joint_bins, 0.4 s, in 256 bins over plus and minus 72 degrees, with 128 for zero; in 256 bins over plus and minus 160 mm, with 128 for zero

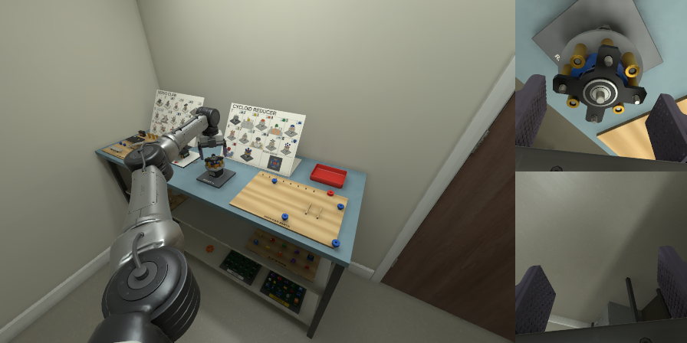R joints -9 112 27 114 -63 96 -148, 377 -427 292, 0 0 -100, 0 -100 0, 94. L joints 93 114 -83 55 84 -97 40, 53 882 131, 0 0 -100, 99 17 0, 91. Torso joints 293. Base. Head 84 35. Camera 169 87 579, 9 81 -57, 99 -10 0

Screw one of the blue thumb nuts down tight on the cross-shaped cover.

128 128 128 128 128 128 128 255 128 122 127 139 130 128 144 139 128 128 128 128 128 128
